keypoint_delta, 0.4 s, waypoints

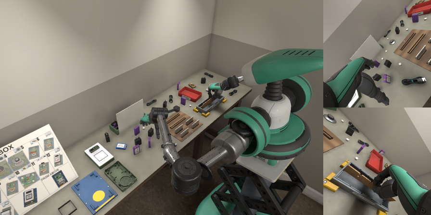R 341 890 1235, 1 98 17, -71 -11 70, 0, tips 15 40 124, 23 53 125, 7 53 125, -10 43 56, -22 41 51. L -48 820 850, 0 100 0, 46 0 -89, 96, tips 15 12 123, 21 -106 124, 4 -106 125, -13 -107 122, -28 -104 102. Base. Camera 964, 0 62 78, 100 0 0

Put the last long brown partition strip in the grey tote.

R500507499503500498497499504t502513496i499494497m499494497r500500500l500500500
